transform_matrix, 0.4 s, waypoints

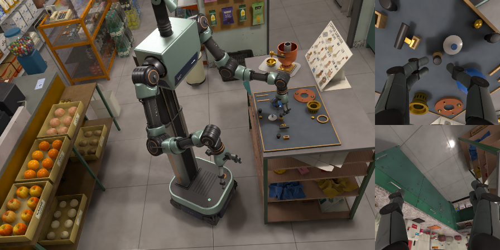R 521 -350 1142, 29 0 -96, 0 100 0, 126, tips 0 -75 146, 12 74 147, -12 74 147. L 533 292 948, 1 0 -100, -87 50 0, 35, tips 0 26 145, 12 -25 147, -12 -25 147. Base. Camera 941 -1006 2268, -48 53 -70, 84 51 -19
right matrix: -0.956 0.000 0.293 0.521 0.001 1.000 0.002 -0.350 -0.293 0.002 -0.956 1.142; gripper: 0.126; thumb: 0.000 -0.075 0.146; index: 0.012 0.074 0.147; middle: -0.012 0.074 0.147
left matrix: -0.499 -0.867 0.005 0.533 -0.867 0.499 0.002 0.292 -0.004 -0.003 -1.000 0.948; gripper: 0.035; thumb: 0.000 0.026 0.145; index: 0.012 -0.025 0.147; middle: -0.012 -0.025 0.147
base: 0.000 0.000 0.000

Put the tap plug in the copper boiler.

right matrix: -0.956 0.000 0.293 0.521 0.000 1.000 0.000 -0.350 -0.293 0.000 -0.956 1.142
left matrix: -0.514 -0.858 0.004 0.533 -0.858 0.514 0.002 0.292 -0.004 -0.002 -1.000 0.916; thumb: 0.000 0.027 0.145; middle: -0.012 -0.025 0.146
